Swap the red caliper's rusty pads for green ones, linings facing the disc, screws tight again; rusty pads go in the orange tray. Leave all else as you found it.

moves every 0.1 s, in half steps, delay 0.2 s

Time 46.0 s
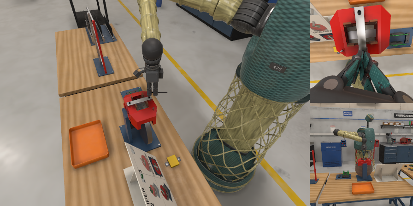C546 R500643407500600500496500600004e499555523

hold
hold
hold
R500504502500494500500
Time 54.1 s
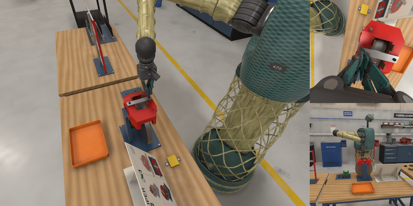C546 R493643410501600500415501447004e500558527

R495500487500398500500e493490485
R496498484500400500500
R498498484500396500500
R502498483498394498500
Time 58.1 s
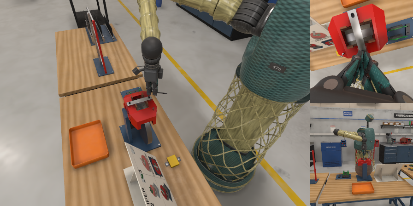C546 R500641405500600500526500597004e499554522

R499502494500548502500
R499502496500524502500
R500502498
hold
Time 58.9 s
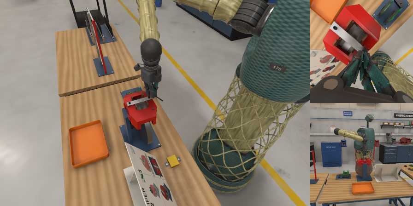C546 R499642404500600500567500574004e497552519

R502506500
R502504500
hold
hold
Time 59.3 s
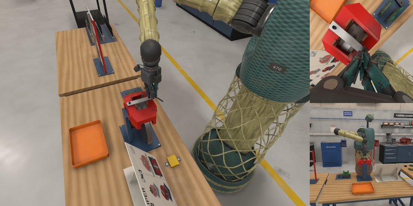C546 R499643404500600500568500574004e497552519

hold
R505498505500458500500e503510503
R508498510500414500500
R507498515500398498500
R505498515502400498500
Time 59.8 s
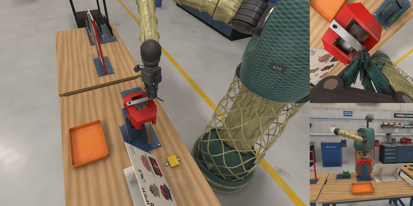C546 R499643404500600500551500586004e498554521

R503498514502400500500
R501498514500400500500
R497498513500400498500
R494498512500402498500
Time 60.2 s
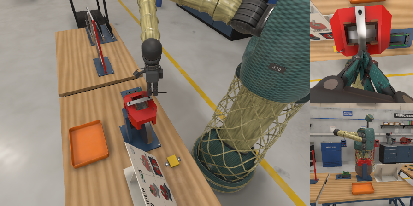C546 R500643407500600500478500598004e500556524

R492498510500402500500
R492498508500400500500
R489498507500398500500
R489498505500400500500
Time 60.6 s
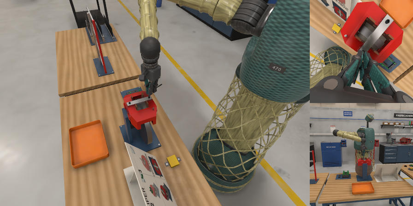C546 R498643410501600500419501558004e501557527

R488498501500400500500e499508504
R489498498500400500500e498504498
R489500496498400500500
R490500492498400500500
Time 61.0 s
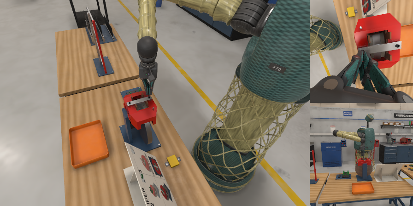C546 R495643411501600500401501487004e501558527

R490498490500398500500
R493498487500396500500
R495498487500396500500
R499498486498396498500
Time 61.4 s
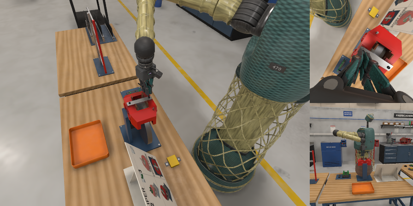C546 R492643409501600500436501423004e500556525

R500498484498394498500
R505498485498394498500
R507498484500394500500
R509498486500394500500e493496485
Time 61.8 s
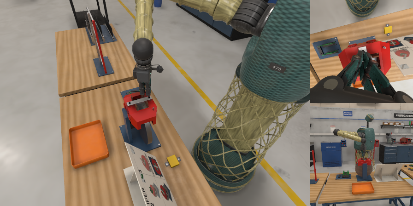C546 R491643406500600500508500400004e498553521

R513498487500392498500
R514498489497390497500
R517498492500390498500
R515496495500408500500
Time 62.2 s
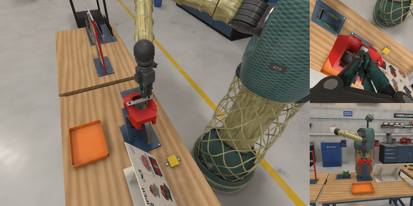C546 R493643403500600500577500436004e497552518

R510490498500448500500
R502486500500500498500
R495488503500552498500
R491494504502586500500
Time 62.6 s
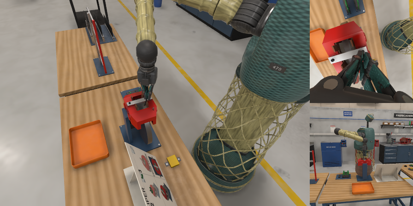C546 R495642402500600500599500483004e497551518

R489498507502598502500
R490500508500600502500
R492500512500600502500e506516517
R495498513500600500500
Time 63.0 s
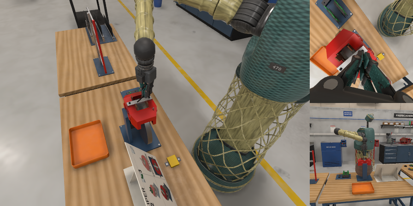C546 R493641404501600500570500429004e498552520

R497498513500600500500
R501500512502600502500
R505500513502598502500
R507498513500600500500
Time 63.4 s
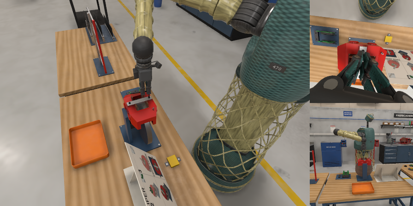C546 R491641407501600500503500400004e499554523

R507498513500600500500
R509498512502600500500
R512500510502600502500
R513500505502600502500
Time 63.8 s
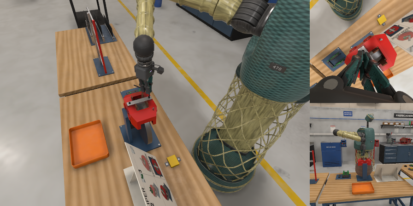C546 R492641409501600500435500424004e501556526

R515498503500602500500
R517498502500600500500e503510505
R516500500500600500500e502508500
R516500496502600500500e498504500
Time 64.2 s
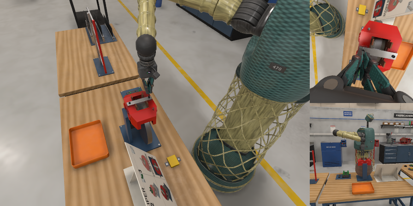C546 R495641411501600500401501489004e501558528

R515498493502600500500e496494491
R514500491502600502500e494490491
R512500489500600502500
R510498488500592502500
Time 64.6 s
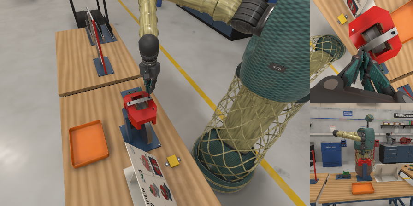C546 R498641410501600500414501551004e501558527

R506502490500568500500
R505502493500542500500
R502502498500520500500
hold
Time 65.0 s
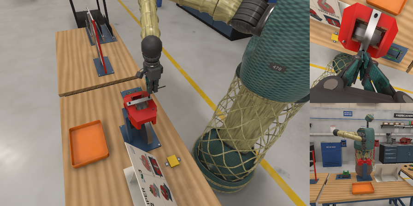C546 R500641408500600500461500592004e500556525

hold
hold
R502502498
R502506498
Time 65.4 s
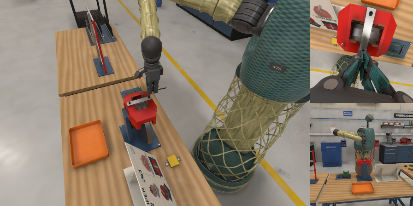C546 R500641408500600500470500595004e500556525

R502508498500500502500
R502506500
R502504500
hold
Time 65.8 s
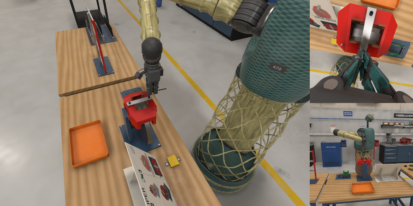C546 R500643408499600500470500595004e499556524

hold
R499500504500460500500
R496498509500418498500
R492498510500402498500
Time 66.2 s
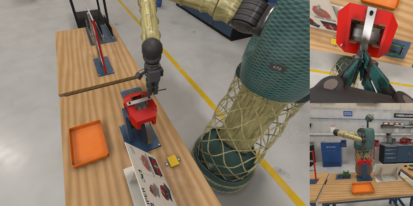C546 R500643408499600500459500591004e499556524

R492498508500402500500
R489500507500402500500
R489500505500402500500
R488498501500400500500
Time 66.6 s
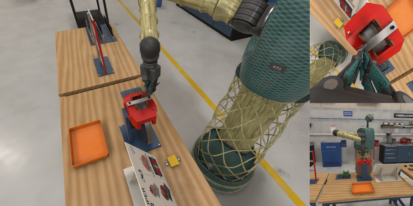C546 R497643410500600500409500542004e501557527

R487498499498400500500
R487498495498400500500
R488498492498400500500
R490498490500400502500e493498489
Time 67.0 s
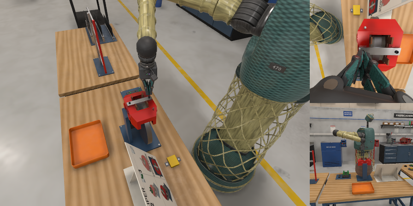C546 R494643411501600500405501469004e501557527

R491498488500398502500e493496489
R493498485498396500500
R495498485498396498500
R498498484498396500500
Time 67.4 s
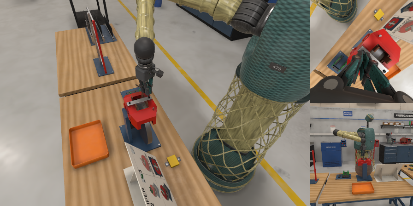C546 R492643409500600501443501418004e500556525

R500498484500396500500
R504498483500396500500
R507498484500396498500
R509498486498394498500
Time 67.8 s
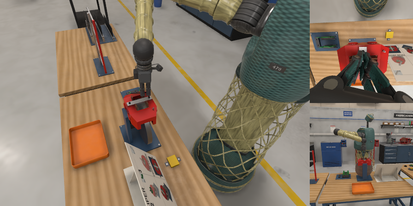C546 R491643405500600501526501403004e498552520

R511498487498396498500
R514498489498396500500e496500493
R516498490500398500500e496500491
R513496493500420498500
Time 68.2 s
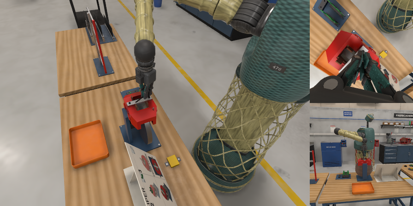C546 R493643403500600500581500442004e497551518

R507488496500460498500
R500484500500512498500
R492488502500562500500
R489496505500592500500
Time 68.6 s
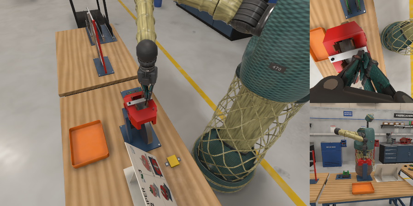C546 R495641402500600500599500483004e496551517

R489500507500598500500
R490500510500598502500
R492498512500600502500
R497498513500602502500e506518519
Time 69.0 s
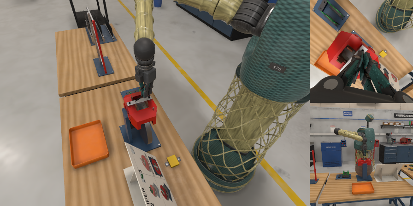C546 R492641404500600500561500421004e497551519

R499498515500600500500e508516519
R501500514500600500500e508512517
R503498514500600500500e507512515
R507500513502602500500e506514517
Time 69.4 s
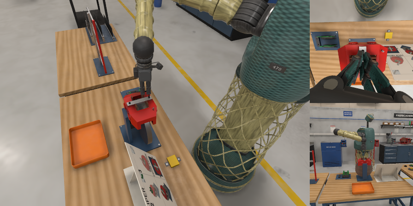C546 R491641407500600500491500400004e499554523

R509500512500600502500e507510515
R510500510500600502500e507508511
R512498508500602500500e506508509
R514498507500602500500e505510511
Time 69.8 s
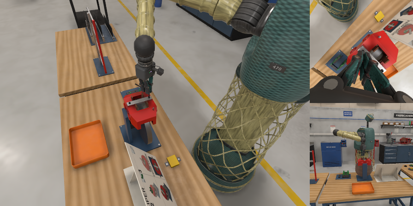C546 R493641410499600500426499433004e500556526

R515498505500600500500
R516500500500598500500
R516500498502598500500
R515498495502600500500
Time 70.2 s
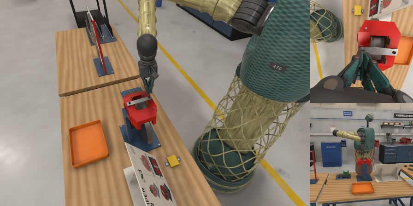C546 R496641411500600500400500501004e501558528

R515498493500602502500
R514500491500600502500
R512500489500600500500
R508500488500588500500
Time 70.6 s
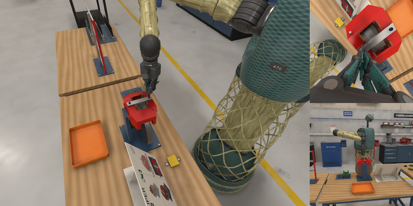C546 R499641410500600500427500568004e500556526

R506502490500564500500
R503502495500538500500
R502502498500516500500
hold
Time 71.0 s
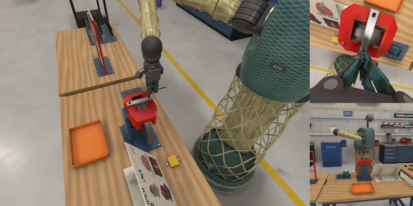C546 R500641408500600500468500595004e499554524

R502500500
hold
hold
R502502500
R500504500
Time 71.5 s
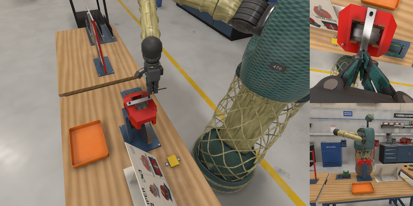C546 R500641408500600500470500595004e499554524

R500506500
R500506500
hold
R502500500
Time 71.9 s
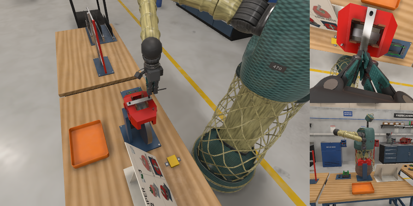C546 R500643408500600500470500595004e499554524

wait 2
R499498504500460500500
R496498509500420500500e506516517
R492498512500402500500
R490498510500400500500
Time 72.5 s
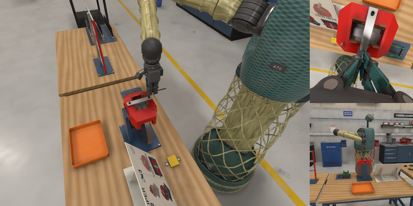C546 R499643408500600500459500591004e499555524

R489498507500402500500
R489498505500402500500
R488498503500402502500
R487498499500402502500
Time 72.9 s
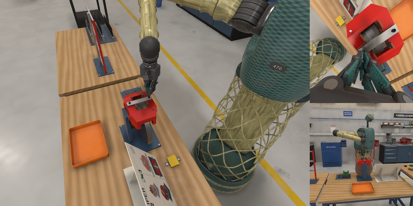C546 R497643411500600500405500533004e501558528

R487498497500400500500
R488498494500400500500
R490498492500400500500
R492498490500398500500
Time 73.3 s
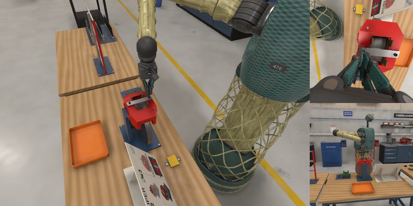C546 R494643411500600500405500469004e501557527

R493498487500396500500
R495498485500396500500e493496487
R498498484500396500500e493496487
R500498484498396500500
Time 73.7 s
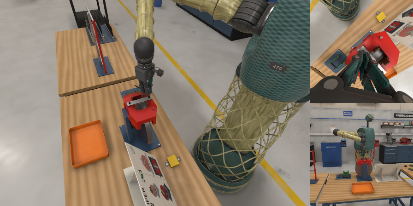C546 R492643409500600500451500413004e499554524

R503498485498396498500
R507498484500396498500
R509498486500396500500
R511498487500396500500
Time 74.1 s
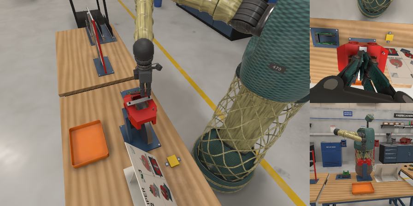C546 R492643405500600500535500406004e497552520

R514498491500396498500
R515498493500396498500
R513494495500418498500
R508488498500462500500
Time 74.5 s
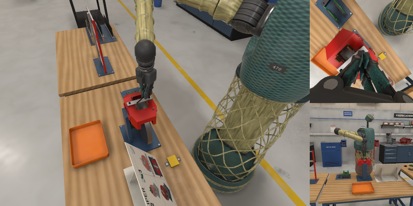C546 R494643403499600500591501458004e497550517

R500486500500512500500
R493490504500562500500
R489496505500590500500e503512512
R489498507500598500500e503514514
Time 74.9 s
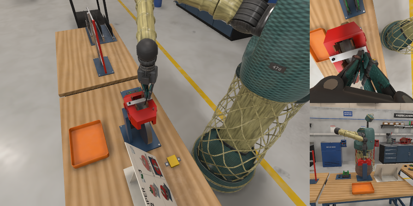C546 R495641402499600500598501478004e497550517

R490500510500600500500e505510513
R492500512500600502500
R497498513500600502500
R499496513500600500500
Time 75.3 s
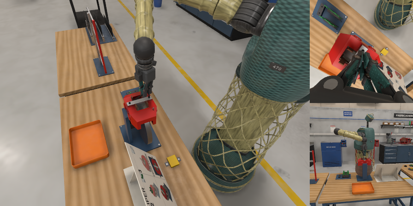C546 R492640404500600500560500420004e498552520

R501500514500600500500
R503500514500600500500
R507500513500600502500
R509498512500600502500
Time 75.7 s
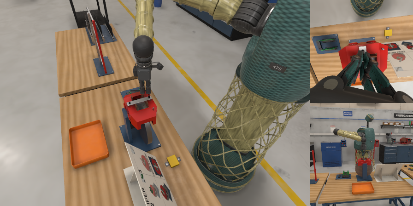C546 R491640407500600500490500400004e499554523

R510498510500600500500
R512498508500600500500
R513500505502600500500
R515500503500600500500e503508503
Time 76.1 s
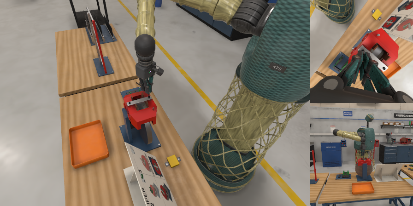C546 R493640410500600500420499440004e501556527

R516498500500600500500e501512506
R516498500500602500500
R516500496500602500500
R515502493500600502500
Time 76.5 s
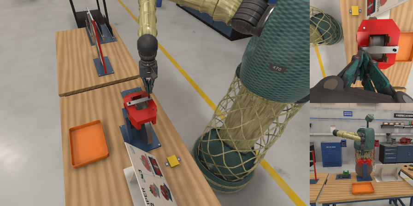C546 R496640411500600500401500510004e501558528

R514498489500600502500
R511498487500600500500
R508500490500588500500
R505502493500564500500
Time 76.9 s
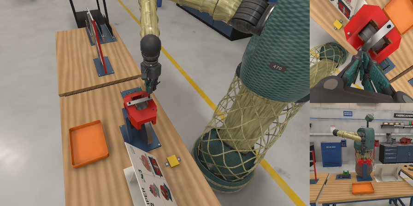C546 R499640409499600500434500575004e500556526

R503502495500538500500
R503502497500516500500
hold
hold
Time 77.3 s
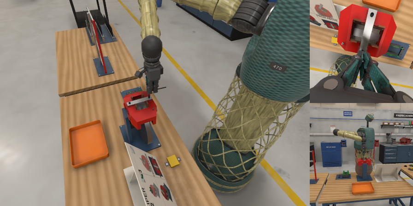C546 R500641408500600500469500595004e499555524

hold
R500502498
R498506498
R500506498
R502506500
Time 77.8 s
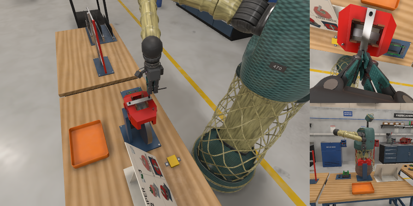C546 R500642408500600500470500595004e499554524

hold
hold
hold
R497500505500460500500
